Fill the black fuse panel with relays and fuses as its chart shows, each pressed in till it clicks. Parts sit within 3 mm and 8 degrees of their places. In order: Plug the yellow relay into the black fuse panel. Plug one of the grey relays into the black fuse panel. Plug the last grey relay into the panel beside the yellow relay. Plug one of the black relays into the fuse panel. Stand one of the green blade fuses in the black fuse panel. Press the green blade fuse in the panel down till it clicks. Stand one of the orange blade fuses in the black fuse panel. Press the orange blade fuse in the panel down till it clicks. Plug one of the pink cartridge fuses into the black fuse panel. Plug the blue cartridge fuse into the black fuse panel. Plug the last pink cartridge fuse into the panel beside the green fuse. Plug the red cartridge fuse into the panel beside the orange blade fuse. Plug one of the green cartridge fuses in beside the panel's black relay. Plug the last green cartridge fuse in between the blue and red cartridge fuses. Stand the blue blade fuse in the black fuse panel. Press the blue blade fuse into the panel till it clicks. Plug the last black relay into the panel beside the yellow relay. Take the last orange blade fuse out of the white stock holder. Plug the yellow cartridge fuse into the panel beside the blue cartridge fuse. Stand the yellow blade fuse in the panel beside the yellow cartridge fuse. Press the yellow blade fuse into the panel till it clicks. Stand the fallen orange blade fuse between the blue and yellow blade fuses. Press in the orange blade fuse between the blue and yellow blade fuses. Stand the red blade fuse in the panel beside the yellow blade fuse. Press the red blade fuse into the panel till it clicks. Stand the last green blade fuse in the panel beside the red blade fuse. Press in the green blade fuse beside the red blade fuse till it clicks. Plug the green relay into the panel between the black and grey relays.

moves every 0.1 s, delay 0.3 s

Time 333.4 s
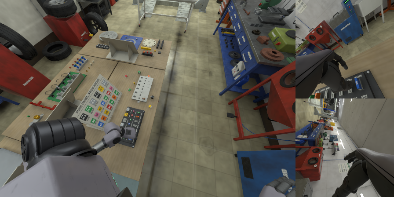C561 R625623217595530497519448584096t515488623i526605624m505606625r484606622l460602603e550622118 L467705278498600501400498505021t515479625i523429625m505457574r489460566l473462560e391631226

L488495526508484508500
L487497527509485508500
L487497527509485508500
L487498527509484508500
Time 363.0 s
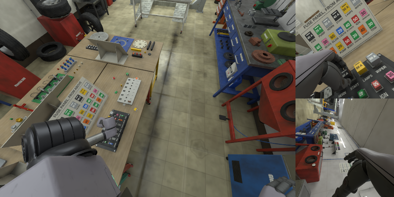C560 R627627216595530498518449584096t515488623i526605624m505606625r484606622l460602603e553626118 L410716308499600505597503474022t515472624i522434625m505434625r488458556l472461551e385636244

L500503499
L500505499500501500500
L500507499
L500507499
L500507498
L500508498
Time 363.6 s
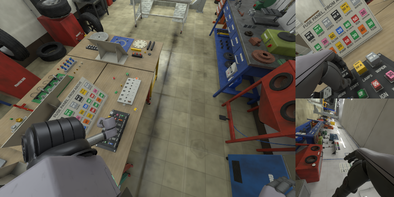C560 R627627216595530498518448584096t515488623i526605624m505606625r484606622l460602603e553626117 L410717308498600505596503473022t515472624i522435625m505435625r488458556l472461551e385636244

L500508498
L500508498
hold
hold
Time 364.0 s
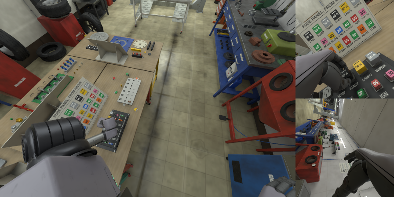C560 R627627216595530498518448584096t515488623i526605624m505606625r484606622l460602603e553626117 L410718308498600505596503473022t515472624i522435625m505435624r488458556l472461551e386636243

L500504498t503480494i499511497m500510497l500499500
L500503499t501493498i500504499m500504499
L500502500t500501500i500499500m500500499l500501500
L500501500m500499500l500501500
L500500500i500499500
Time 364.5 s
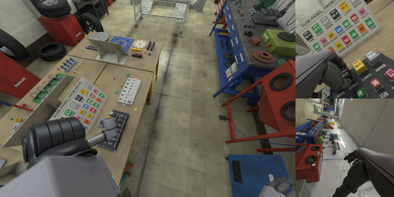C562 R625625212595530497519448584096t515488623i526605624m505606625r484606622l460602603e549624114 L409717306499600505596503472022t515472624i522435625m505435624r488458556l472461551e384634241

L500497500t500500499m500499500
L500486500t500502500i500497500m500497500
L500474500t500506500i501494500m500494500r500501503l500501502
L500465500i500495500m500495500r500501505l500501504
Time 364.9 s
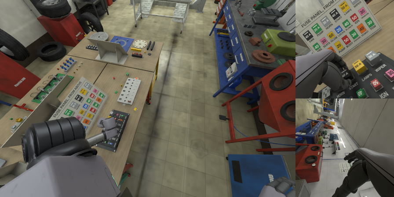C560 R627627216595530498518449584096t515488623i526605624m505606625r484606622l460602603e553626117 L410718308499600505596503473026t515474624i522433625m505433625r488458556l472461551e386636244

L500465500t500503500i500498500m500498500r500502506l500501506
L500477500r500501505l500501505
Lr500501504l500500504
Lr500500503
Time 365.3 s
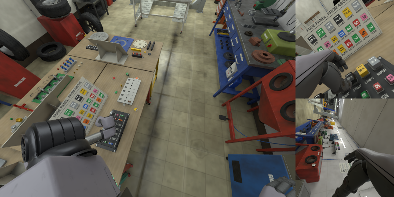C560 R627627216595530498518448584096t515488623i526605624m505606625r484606622l460602603e553625117 L410709308499600505596503473036t515479624i523428625m505428625r488459559l473462553e381632245

hold
Ll500500501
hold
Lt500500501i500498501m500501500
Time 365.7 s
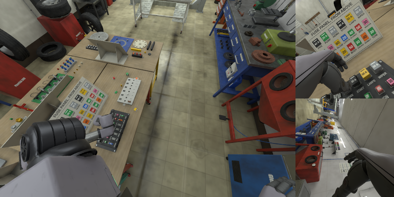C560 R627627216595530498518449584096t515488623i526605624m505606625r484606622l460602603e553626117 L410703308499600505596503473037t515479624i523428625m505428625r489460565l473462559e378629248

Lt500507502i501491502m500510494
Lt500519502i502479502m500521480
Lt500527499i502475499m500526462
Lt500524497i502479497m500517459
Lm500506474
Lm500502491
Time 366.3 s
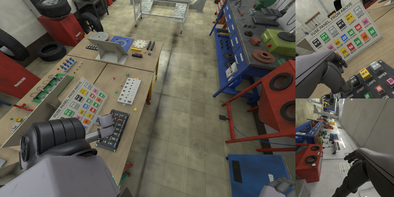C560 R627627216595530498518448584096t515488623i526605624m505606625r484606622l460602603e553626117 L410703308499600505596503473045t515488626i524416628m505440616r489460566l473462559e378629248

Lm500500497
hold
Lt501501500 B502503497
B506511489
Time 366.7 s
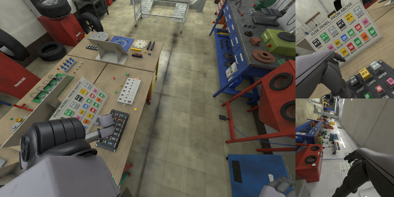C560 R627627216595530498518448584096t515488623i526605624m505606625r484606622l460602603e553626118 L410703308499600505596503473070t514511623i526395625m505457576r489460566l473462559e378629248

B513524478
B520536466
B527545457
B531551451
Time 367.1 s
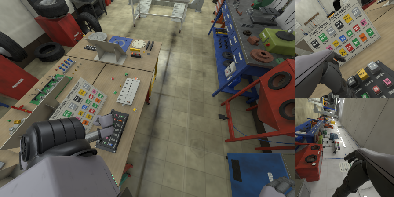C561 R629622216595530496520449584096t515488623i526605624m505606625r484606622l460602603e554621118 L414699311499600505596503471072t515513623i526395625m505457575r489460566l473462559e380624250

B533554448
L500499501 B532554447
B530551450
B527546456
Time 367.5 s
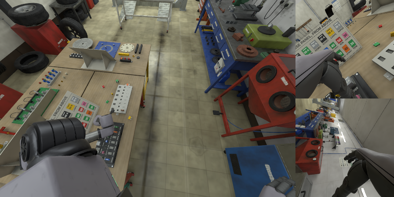C561 R626624215595530496520449583096t515488623i526605624m505606625r484606622l460602603e552623116 L411701311499600505596503471072t515512623i526395625m505457575r489460566l473462559e377626246

B522537465
B515526475
B508513486
hold
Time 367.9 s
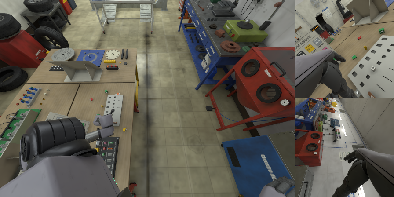C560 R626626216595530496520448583096t515488623i526605624m505606625r484606622l460602603e551625116 L411702312499600505596503471072t515512623i526395625m505457575r489460566l473462559e377628248

hold
hold
hold
hold
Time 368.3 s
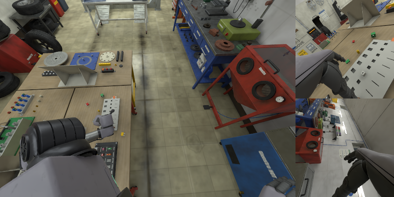C561 R625626218595530498518448584096t515488623i526605624m505606625r484606622l460602603e551625120 L409702310499600505596503473072t515512623i526395625m505457575r489460566l473462559e376628250

L500500502
L500502511500504500500t500496501i500503501
L500505523500508501500t500495501i500505501
L501508536501512501500
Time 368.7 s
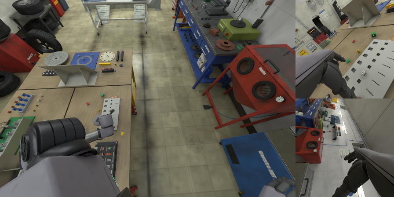C561 R626626218595530498518449584096t515488623i526605624m505606625r484606622l460602603e551625120 L409702310499600505596503473072t515512623i526395625m505457575r489460566l473462559e376628250

L501510545501514501500t500495500i500505500
L500510549500515502500t500494500i500505500
L500510551500516502500t500494500i500504500
L500509550501516501500t499494500i499504500
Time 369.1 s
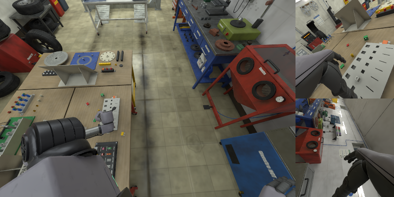C561 R626626218595530498518449584096t515488623i526605624m505606625r484606622l460602603e551625120 L409705321498600505592504461064t516507624i525401626m505457575r489460566l473462559e375628257

L500509550501516501500t499493500i499504500
L499509552500517500500t500493500i500504500
L500508552500517500500t500494500i500504500
L499507552501516501500t500494500i500504500
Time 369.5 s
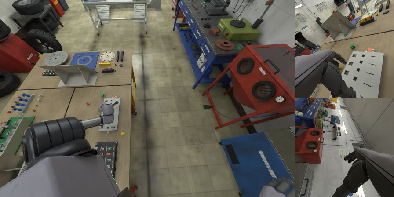C561 R626626218595530498518449584096t515488623i526605624m505606625r484606622l460602603e551625120 L409708340497600506582506443054t515500624i525406626m505457575r489460566l473462559e376627272

L499507551501516500500t500495500i500504500
L499507549500516500500t500495500i500504500
L498505546501515500500t500496500i500504500
L499504538501512500500t500497500i500504500
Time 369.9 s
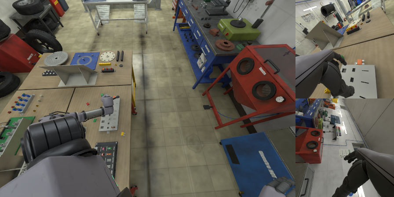C561 R626626218595530498518449584096t515488623i526605624m505606625r484606622l460602603e551625120 L408712364497600506565506424042t515491624i524412626m505457575r489460566l473462559e379627284

L499503526501509500500t500498500i500505500
L499502513t500498500i500505500
Lt500498500i500505500
Lt500498500i500505500
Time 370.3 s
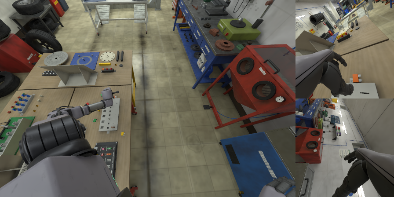C561 R626626218595530498518448584096t515488623i526605624m505606625r484606622l460602603e551625120 L407714382499600506548506413035t515487624i524417626m505457575r489460566l473462559e385629292

Lt500497500i500505500
Lt500497500i500505500
Lt500496500i500506500
Lt500496500i500506500
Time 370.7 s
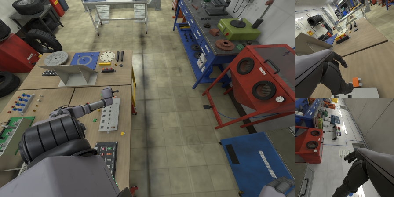C561 R626626218595530498518448584096t515488623i526605624m505606625r484606622l460602603e551625120 L407715384499600507546507412030t515485624i523423626m505457575r489460566l473462559e386629294

Lt500496500i500506500
Lt500496500i500506500
Lt500496500i500506500
Lt500496500i500506500
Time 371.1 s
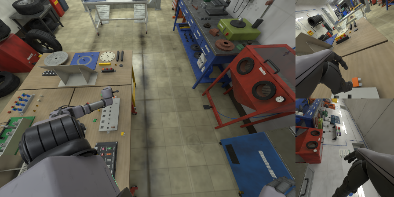C561 R626626218595530498518448584096t515488623i526605624m505606625r484606622l460602603e551625120 L407715384499600507546507412023t515481624i523430626m505457575r489460566l473462559e386629294

Lt500496500i500506500
Lt500496500i500506500
Lt500496500i500506500
Lt500496500
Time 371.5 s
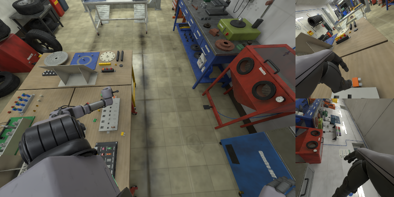C561 R626626218595530498518448584096t515488623i526605624m505606625r484606622l460602603e551625120 L407715384499600507546507412013t515475624i522438626m505457575r489460566l473462559e386629294

Lt500496500
Lt500495500
Lt500495500
Lt499495500
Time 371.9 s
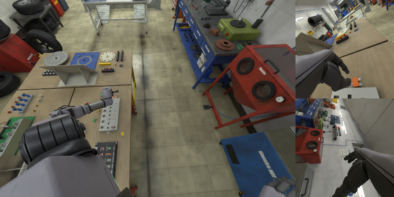C561 R626626218595530498518448584096t515488623i526605624m505606625r484606622l460602603e551625120 L407715384499600507546507412005t515471624i521445626m505457575r489460566l473462559e386629294

Lt499495500
Lt500497499i500504498m500500499
Lt500498500i500500499
Li500499500
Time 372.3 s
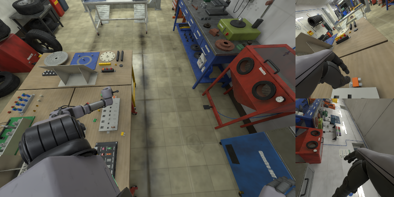C561 R626626218595530498518448584096t515488623i526605624m505606625r484606622l460602603e551625120 L407715384499600507546507412000t515465624i521445626m505457575r489460566l473462559e386629294

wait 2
Lm500500501
L500504498500501500500
L501512495500502500500
L501518495
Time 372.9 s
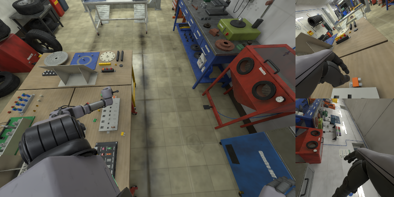C561 R626626218595530498518448584096t515488623i526605624m505606625r484606622l460602603e551625120 L407715384499600507546507412000t515462624i521445625m505457574r489460566l473462559e386629294

L501522497
L500520500
L500517500
L500513499
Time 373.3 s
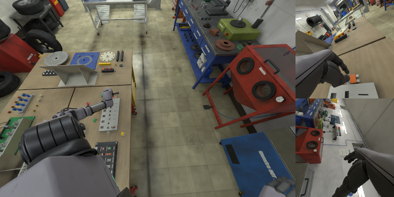C561 R625626218595530498518449584096t515488623i526605624m505606625r484606622l460602603e551625120 L407719382499600507545507411000t515462624i521445625m505457575r489460566l473462559e389632292

L500508499
L501504503
L502503509
L504503513t501500500
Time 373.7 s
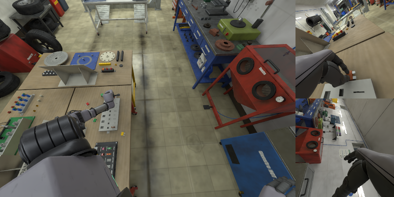C561 R626626218595530498518448584096t515488623i526605624m505606625r484606622l460602603e551625120 L408727382499600507545507411000t515462624i521445625m505457575r489460566l473462559e395637291

L504503514
L504503514t502499500
L504502514
L503501511
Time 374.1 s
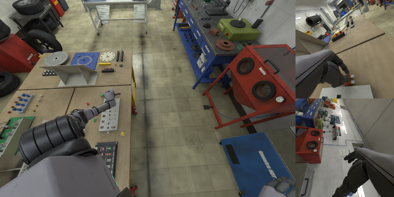C561 R626626218595530498518448584096t515488623i526605624m505606625r484606622l460602603e551625120 L409727386499600507545506411000t514463624i521445625m505457575r489460566l473462559e398639293

L502501506t501499500
hold
Lt499500500
hold
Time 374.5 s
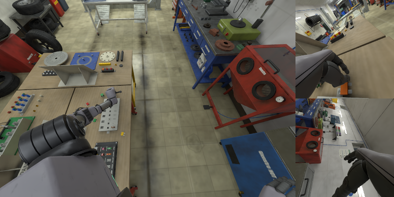C561 R626626218595530498518448584096t515488623i526605624m505606625r484606622l460602603e551625120 L410727391499600507545506411000t515462624i521445625m505457575r489460566l473462559e404640297

L499498499
L499496498
L499491498
L499484499
L500481500499502502500
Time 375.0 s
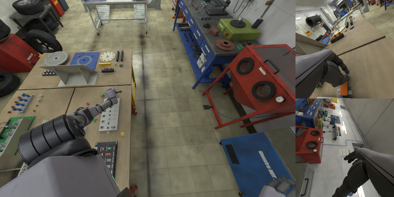C561 R626626218595530498518448584096t515488623i526605624m505606625r484606622l460602603e551625120 L410727391499600507545507411000t515462624i521445625m505457575r489460566l473462559e404640297

L500484501496505506500
L501488502495506508500t500504500i500496500
L502490502495507509500t500508500i500493500
L501492501495506508500t500510500i501490500
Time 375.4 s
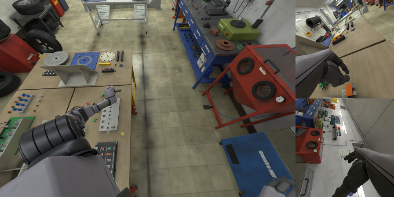C561 R626626218595530498518448584096t515488623i526605624m505606625r484606622l460602603e551624120 L410721391498600507544507410000t515462624i521445625m505457575r489460566l473462559e398637296

L501494501496505506500t500511500i501489500
L500496501497503504500t500511500i501489500
Li501492500
Lt500505500
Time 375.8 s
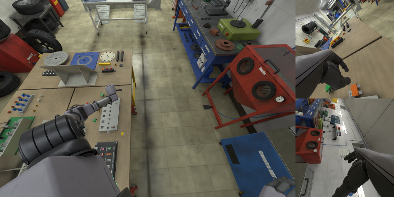C561 R626626218595530498518449584096t515488623i526605624m505606625r484606622l460602603e551625120 L410717391487599500535505406006t515469624i522438625m505457575r489460566l473462559e398635298

hold
hold
hold
hold
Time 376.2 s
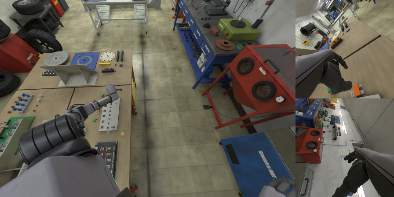C561 R626626218595530498518448584096t515488623i526605624m505606625r484606622l460602603e551625120 L410716391483599498532504405023t515480624i523427625m505457575r489460566l473462559e398635299

hold
L499500495502499497500t501496500i500503500
L497500490504497494500t501494500i500504500
L494500484505496492500t500495500
L494499482506496491500t500496500i500504500
L495498484505496492500t500496500i500504500
L496499489503497493500t500496500i500504500
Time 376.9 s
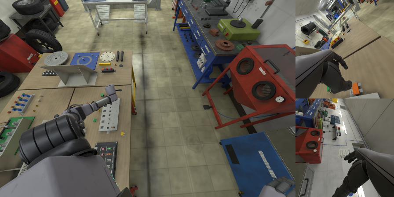C561 R626626218595530498518448584096t515488623i526605624m505606625r484606622l460602603e551625120 L410716390486599500533505406021t515478624i523428625m505457575r489460566l473462559e395634297

L499499494t500496500i500504500
Lt500496500i500504500
Lt500496500i500504500
Lt500496500i500504500
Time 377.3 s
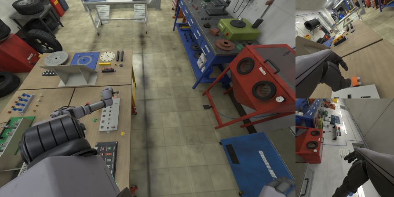C561 R626626218595530498518449584096t515488623i526605624m505606625r484606622l460602603e551624120 L408716383498600507540507409012t515472624i522434625m505457575r489460566l473462559e386629293

Lt500496500i500504500
Lt500496500i500504500
Lt500496500i500504500
Lt500494498i499506498m500500499
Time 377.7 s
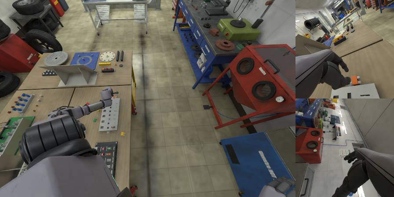C561 R626626218595530498518448584096t515488623i526605624m505606625r484606622l460602603e551625120 L408715383499600507540507409004t515467624i522439625m505457575r489460566l473462559e385629293

Lt500499500i500501500
Lt500497499i500503499
L500501500t501490496i499510496m500500498r500500498l500500498
L499506500500499500500t500501501i500499501m500500501r500500501l500501500
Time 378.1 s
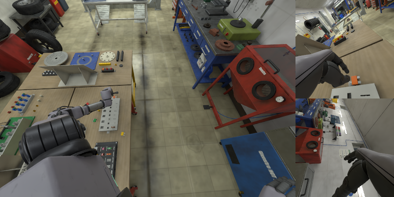C561 R626626218595530498518448584096t515488623i526605624m505606625r484606622l460602603e551625120 L408715383499600507540507409000t515462624i521445625m505457574r489460566l473462559e385629293

L499512499t500499500i500501500m500500501r500500501l500501500
L499518499500499500500t501500500i500501500m500500498r500500498l500500499
L500521499t500503501i500498501m500499500r500501500l500499500
L500519500m500500501r500500501
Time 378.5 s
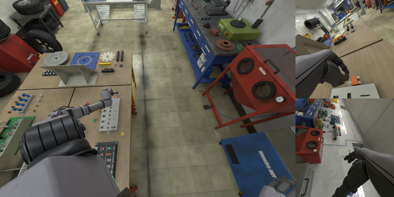C561 R625626218595530498518448584096t515488623i526605624m505606625r484606622l460602603e551625120 L408716383499600507541507409000t515459623i521448624m505457573r489460565l473462558e386630292

L500515500l500500501
L500510500
L501506500
L504504505
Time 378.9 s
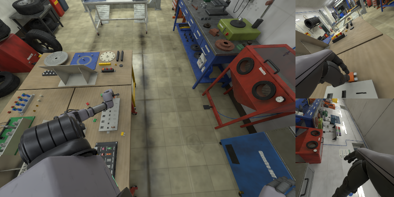C561 R626626218595530498518449584096t515488623i526605624m505606625r484606622l460602603e551625120 L408724383499600507541507409000t515462624i521445626m505456574r489460566l473462559e392636291

L508504509
L512505512t501498500
L512504511t502498500
L511503511
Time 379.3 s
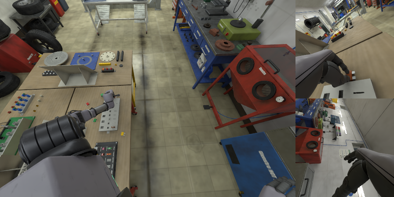C561 R625626218595530498518448584096t515488623i526605624m505606625r484606622l460602603e551625120 L408727383499600507541507409000t514464625i521445626m505457574r489460566l473462559e396638291

L510502511
L507500508t500501500
hold
hold
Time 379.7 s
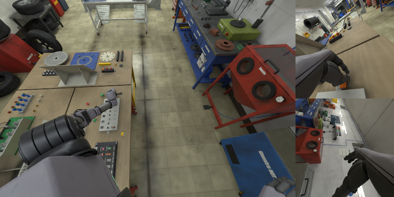C561 R626626218595530498518449584096t515488623i526605624m505606625r484606622l460602603e551625120 L413728388499600507541507409000t515462625i521445626m505457574r489460566l473462559e403641294

hold
L500494501500504500500
L499488499500507500500
L492487493500506500500
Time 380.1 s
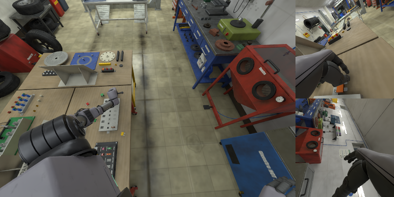C561 R626626218595530498518448584096t515488623i526605624m505606625r484606622l460602603e551625120 L415728390499600507541507409000t515462625i521445626m505457574r489460566l473462559e405641296

L487492486
L484498483
L485503484
L491506490
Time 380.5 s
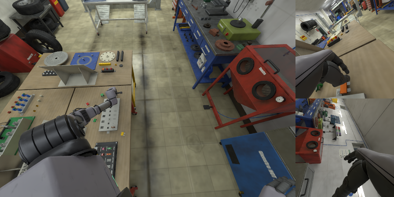C561 R626626218595530498518448584096t515488623i526605624m505606625r484606622l460602603e551625120 L413724389499600507535507407000t515463625i521445626m505457574r489460566l473462559e399638294

L497508496
L500507500
L500505501
L500503500
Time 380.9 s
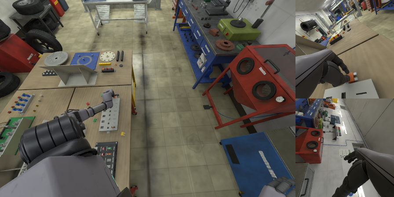C561 R625626218595530498518449584096t515488623i526605624m505606625r484606622l460602603e551624120 L408725383500600507535507406000t515463625i521445626m505457574r489460566l473462559e392636291

hold
hold
L500502500t500499500
L502502502
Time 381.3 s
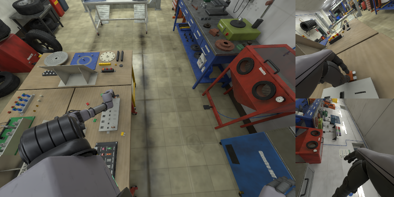C561 R625626218595530498518448584096t515488623i526605624m505606625r484606622l460602603e551625120 L408726383500600507535507406000t515463625i521445626m505457574r489460566l473462559e394637291

L504502504
L506502506t500499499
L506502508
L507502509
L508501509
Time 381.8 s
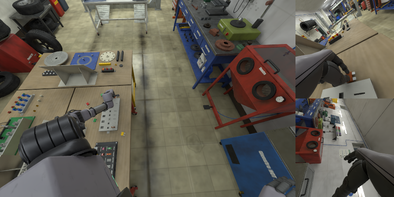C561 R625626218595530498518448584096t515488623i526605624m505606625r484606622l460602603e551625120 L408726384500600507535507406000t515462625i521445626m505457574r489460566l473462559e395637291

L508501509t501500500
L507501509
L505502507t500501501
L503502504
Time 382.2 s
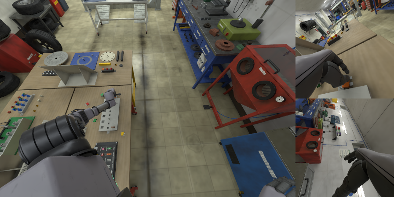C561 R625626218595530498518448584096t515488623i526605624m505606625r484606622l460602603e551625120 L411727388500600507535507406000t515462624i521445626m505457574r489460566l473462559e399639294

hold
L500500500
hold
hold
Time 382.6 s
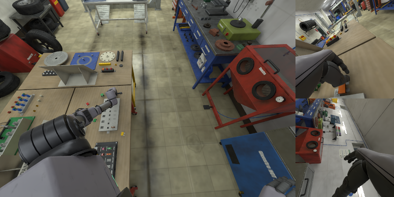C561 R626626218595530498518448584096t515488623i526605624m505606625r484606622l460602603e551625120 L414728391500600507535507406000t515463625i521445626m505457574r489460566l473462559e404640296

L500494500500498500500
L498489499500496500500
L490488495
L482491489
L475496484
